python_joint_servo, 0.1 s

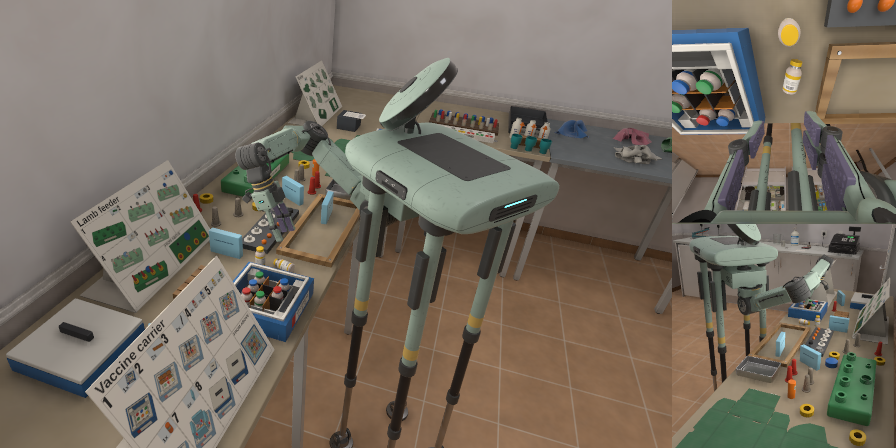R joints -10 113 -72 110 -38 97 92, 280 338 160, -32 -24 -92, 61 -79 0, 50. Torso joints 601. Base. Camera -791 899 949, 69 -49 -53, -54 -84 7
arm.servo_j([-0.180, 1.976, -1.257, 1.921, -0.665, 1.698, 1.601])
arm.gripper.move(0.050)
torso.move(0.601)
base.move(0.000, 0.000, 0.000)

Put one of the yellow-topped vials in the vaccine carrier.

arm.servo_j([-0.085, 1.913, -1.308, 1.977, -0.688, 1.626, 1.667])
